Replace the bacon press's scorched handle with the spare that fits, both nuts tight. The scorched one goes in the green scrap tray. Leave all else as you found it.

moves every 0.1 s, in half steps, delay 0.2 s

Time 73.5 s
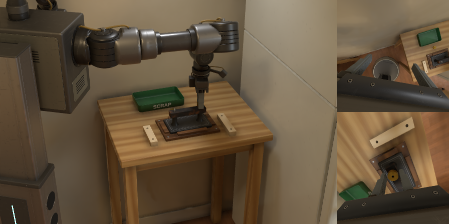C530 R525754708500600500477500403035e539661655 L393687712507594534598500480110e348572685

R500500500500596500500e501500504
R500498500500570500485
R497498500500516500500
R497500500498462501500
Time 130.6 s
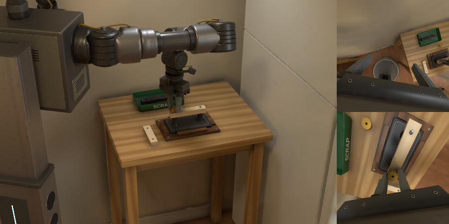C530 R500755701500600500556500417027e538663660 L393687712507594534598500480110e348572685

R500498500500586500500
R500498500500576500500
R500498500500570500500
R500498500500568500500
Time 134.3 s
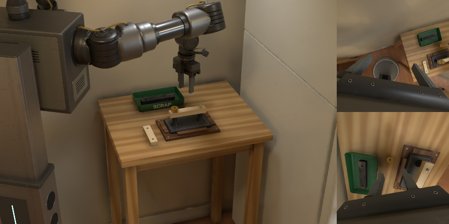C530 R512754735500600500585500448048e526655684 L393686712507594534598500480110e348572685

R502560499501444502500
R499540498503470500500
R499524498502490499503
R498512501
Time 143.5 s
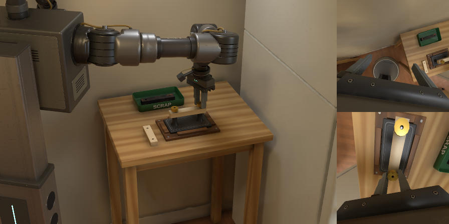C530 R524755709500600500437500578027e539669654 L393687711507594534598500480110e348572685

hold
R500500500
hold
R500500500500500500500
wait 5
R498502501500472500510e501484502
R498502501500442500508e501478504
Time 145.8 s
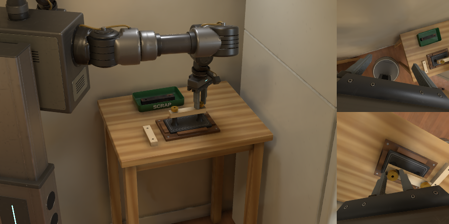C530 R524755709500600500468500405035e539664655 L393686711507594534598500480110e348572685

R500500500500386500500
R500498500500386500500
R499500498500386500500
R499500498500388500500
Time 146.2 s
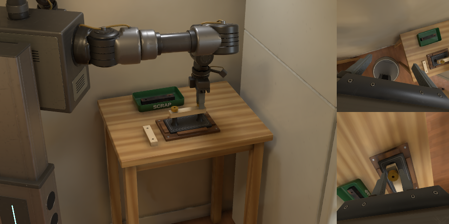C530 R524755709500600500547500411035e539662655 L393687711507594534598500480110e348572685

R500500500500388500500
R500498500500386500500e500490503
R498498501500386500500
R498498501501386502500
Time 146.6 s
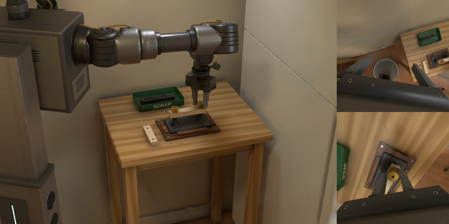C530 R524755709500600499596500471035e539661656 L393687711507594534598500480110e348572685

R500500500501388502500
R502500499500388500500e498490501
R500500500502388499500
R498498501500386500500
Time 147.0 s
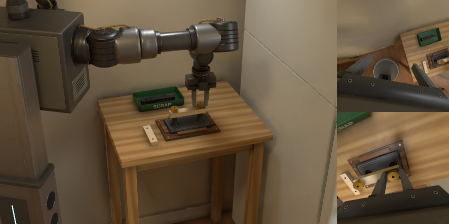C530 R524755709500600500592501540035e539660656 L393687711507594534598500480110e348572685

R499498498500388500500
R500498500500392500500
R500500500500404500500e500492503
R500500500500430500485
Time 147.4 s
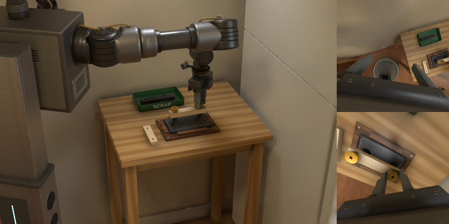C530 R524754709500600500535500594035e539659656 L393687712507594534598500480110e348572685

R500500500500484500500
R499500498500538500500
R500500500500580500500
R500500500500602500500e500502500 Le502500499
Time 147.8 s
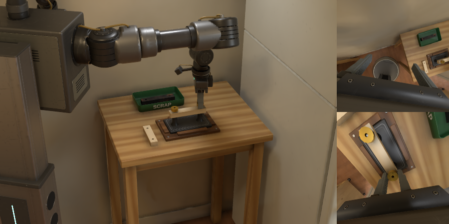C530 R524754709500600500510500600027e539658656 L393687711507594534598500480110e348572685

R500500500500612500500
R500500500500612500504
R500500500500614500500
R500500500500612500500
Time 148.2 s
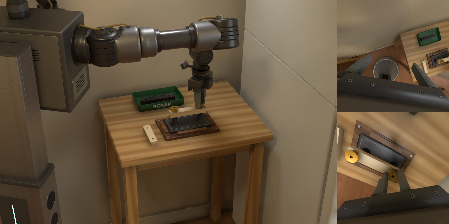C530 R524754709500600500568500573027e539659656 L393687711507594534598500480110e348572685

R500500500500614500500e501502502
R500500500500612500500
R500500500500614500500
R498500501500614500500
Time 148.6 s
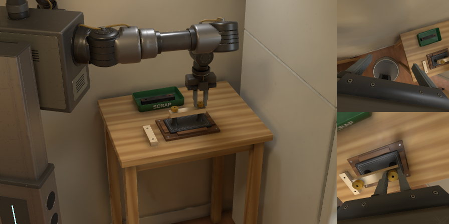C530 R524754709500600500600500502027e539660656 L393687711507594534598500480110e348572685

R498500501500612500500
R498500501500614500500
R497500500500614500500e500502497
R497500500500612500500
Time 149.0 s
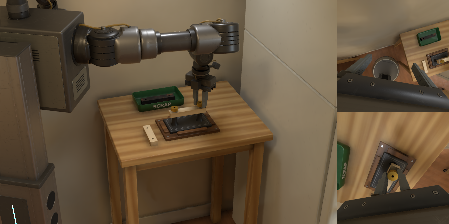C530 R524755709500600500563500423027e539662655 L394687711507594534598500480110e348572685

R497500500500612500500
R498500501500612500500
R498500501500614500500
R498500501500614500500e500500500
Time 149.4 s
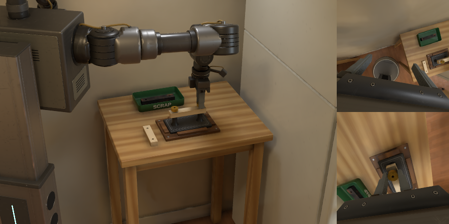C530 R524755709500600500499500400027e539663655 L394687711507594534598500480110e349572685

R498500501500612500500
R498500501500612500500
R498500501500614500500
R498500501500614500500
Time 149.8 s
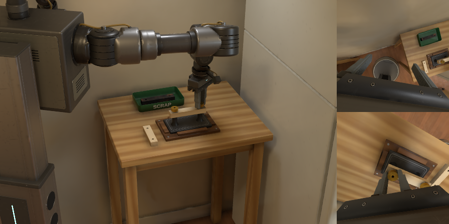C530 R524755709500600500421500439027e539664655 L393687711507594534598500480110e348572685

R498500501500612500500
R498500501500614500500e500500497
R498500501500612500500
R498500501500610500500
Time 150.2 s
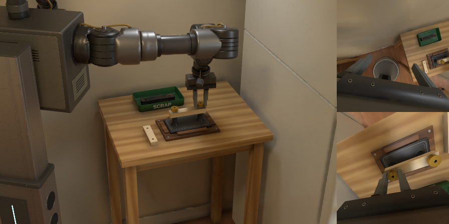C530 R524755709500600500400500504027e539665655 L394687711507594534598500480110e348572685

R498500501502594499500
R498500501502574499500
R498500501500542500500
R498500501500516500500
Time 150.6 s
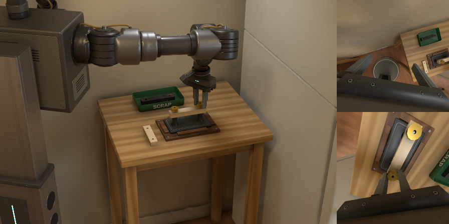C530 R524755709500600500428500569027e539666654 L394687711507594534598500480110e348572685

hold
hold
R498500501500472500510
R498500501500442500508
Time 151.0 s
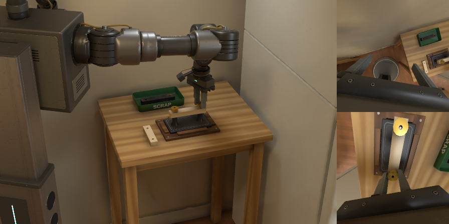C530 R524755709500600500437500578027e539667654 L393687711507594534598500480110e349572685

R498500501500416500500e500492503
R500500500500398500500
R502498499500390500500
R500500497500388500500
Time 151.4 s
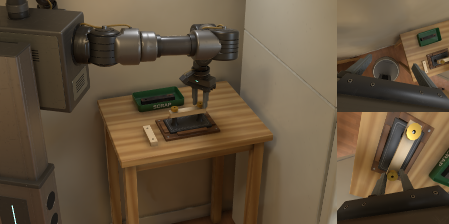C530 R524755709500600500406500534035e539665654 L393687712507594534598500480110e349571685

R500500500500388500500e501488502
R500500500500386500500 Le494502499
R498498501500388500500
R498498501500388500500
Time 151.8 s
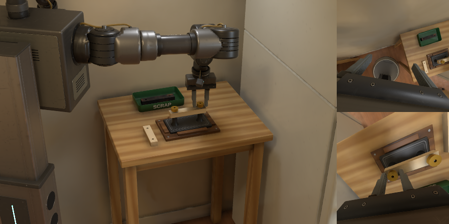C530 R524755709500600500406500466035e539664655 L394687711507594534598500480110e348572685

R499502498500386500500
R502500499500386500500
R500498497500386500500
R499498498500388500500
